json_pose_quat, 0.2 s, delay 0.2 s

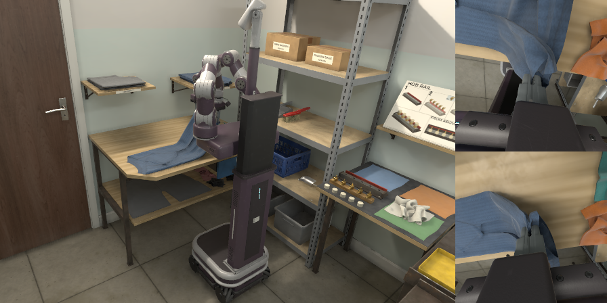R 465 -31 1032, -1 0 -100, 1 -100 0, 4. L 275 -42 1032, 1 -1 -100, 1 -100 1, 4. Base. Camera -1264 1121 1744, 70 -57 -43, -61 -79 6
{"right": {"position": [0.465, -0.031, 1.032], "rotation": [0.000, 1.000, 0.007, -0.003], "gripper": 0.004}, "left": {"position": [0.275, -0.042, 1.032], "rotation": [0.007, 1.000, 0.004, 0.005], "gripper": 0.004}, "base": [0.000, 0.000, 0.000]}

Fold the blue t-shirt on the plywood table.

{"right": {"position": [0.465, -0.026, 1.038], "rotation": [-0.002, 1.000, 0.007, -0.003], "gripper": 0.000}, "left": {"position": [0.276, -0.036, 1.038], "rotation": [0.001, 1.000, 0.004, 0.004], "gripper": 0.006}, "base": [0.000, 0.000, 0.001]}
